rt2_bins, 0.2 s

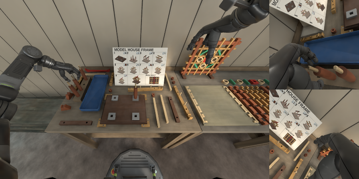R 471 -270 1162, 0 0 -100, 99 17 0, 96, tips 15 -12 123, 23 106 124, 6 106 125, -10 40 66, -21 39 60. L 573 425 927, -1 1 -100, -52 85 1, 42, tips 15 -18 125, 24 -75 125, 6 -75 126, -10 -41 66, -21 -39 59. Base. Head 0 45. Camera 106 1 1349, 66 0 -75, 0 -100 0

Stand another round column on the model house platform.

0 128 128 128 128 128 128 0 128 128 128 128 128 128 128 128 128 128 128 128 128 128 128 128 127 118 127 127 128 144 128 128 128 128 128 128 128 128 128 128 128 128 128 128 128 128 128 128 128 128
